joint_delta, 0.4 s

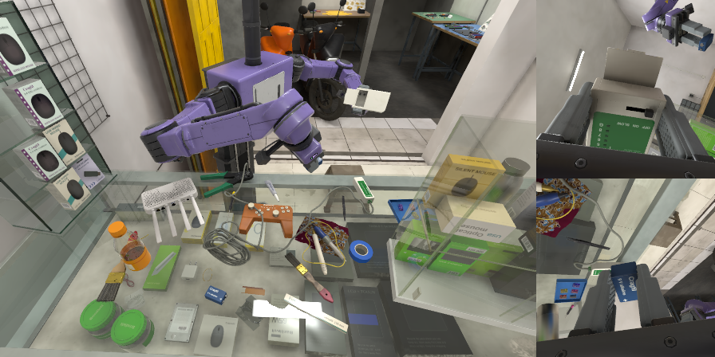R joints 108 69 95 91 -14 -119 2, 490 -299 1216, 0 52 -85, -94 30 19, 25. L joints 68 65 101 120 55 -43 -40, 470 63 1253, 20 -86 46, 10 -45 -89, 63. Torso joints 814. Base. Camera 716 -752 1608, -46 58 -67, 79 62 -1

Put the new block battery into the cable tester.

R503393515508515594451490 L500500500500500500500490
